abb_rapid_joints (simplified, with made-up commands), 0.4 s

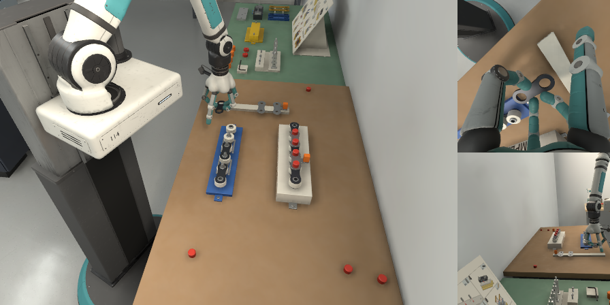R joints -79 40 118 0 22 55, 146 437 895, 0 0 -100, 91 41 0, 24, tips 0 -20 132, 99 -33 141, 11 16 133, -12 16 132, -93 -30 144. Torso joints 793. Base. Camera 711 -401 1620, -39 61 -69, 85 53 0
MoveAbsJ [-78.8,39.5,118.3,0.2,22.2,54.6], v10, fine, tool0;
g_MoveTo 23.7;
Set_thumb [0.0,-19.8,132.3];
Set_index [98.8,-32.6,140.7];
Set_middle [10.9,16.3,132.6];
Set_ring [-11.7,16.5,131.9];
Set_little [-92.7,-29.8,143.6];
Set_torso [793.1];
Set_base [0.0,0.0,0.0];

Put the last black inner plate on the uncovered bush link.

MoveAbsJ [-68.5,33.3,126.4,-0.2,20.4,45.0], v300, fine, tool0;
g_MoveTo 8.8;
Set_thumb [0.0,-16.3,129.9];
Set_index [99.5,-32.9,140.4];
Set_middle [9.5,13.0,130.4];
Set_ring [-11.1,14.2,130.5];
Set_little [-89.9,-28.8,144.5];
Set_base [0.0,0.2,0.0];
